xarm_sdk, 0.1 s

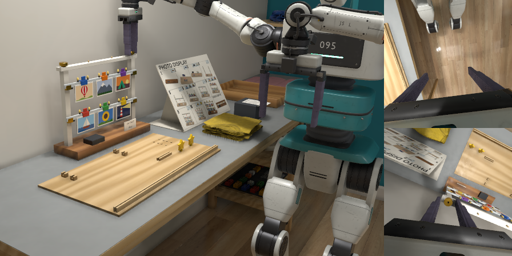R 165 -757 328, 0 -1 -100, 96 27 0, 48. L 440 -5 262, 0 0 -100, 0 100 0, 128. Base. Camera 1472 332 574, -81 -49 -31, -53 85 3
right.set_servo_cartesian([165.0, -756.6, 328.0, -179.7, 0.3, 105.6])
right.set_gripper_position(316)
left.set_servo_cartesian([440.4, -5.1, 262.1, -180.0, 0.0, -180.0])
left.set_gripper_position(850)
base.move(0.0, 0.0, 0.0)

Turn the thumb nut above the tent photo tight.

right.set_servo_cartesian([165.0, -756.6, 327.5, -179.7, 0.3, 105.5])
right.set_gripper_position(50)
